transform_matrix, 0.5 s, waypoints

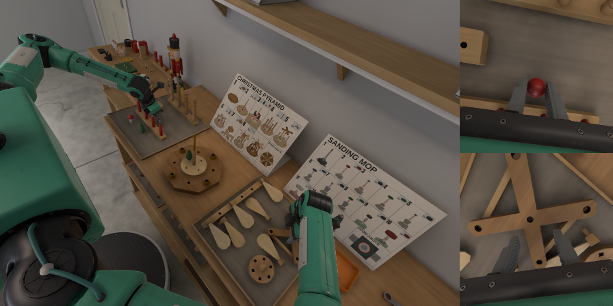R 609 -427 57, 1 0 -100, -70 -71 -1, 52. L 550 360 44, 36 0 -93, 0 -100 0, 27. Base. Camera 181 -432 773, 52 42 -74, 74 -65 14
right matrix: 0.710 -0.704 0.009 0.609 -0.704 -0.710 0.003 -0.427 0.004 -0.008 -1.000 0.057; gripper: 0.052
left matrix: 0.932 0.001 0.363 0.550 0.002 -1.000 -0.004 0.360 0.363 0.004 -0.932 0.044; gripper: 0.027
base: 0.000 0.000 0.000

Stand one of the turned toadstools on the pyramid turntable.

right matrix: 0.710 -0.704 0.009 0.609 -0.704 -0.710 0.002 -0.426 0.004 -0.008 -1.000 0.057
left matrix: 0.928 0.071 0.366 0.543 0.067 -0.997 0.024 0.315 0.367 0.002 -0.930 0.102; gripper: 0.018
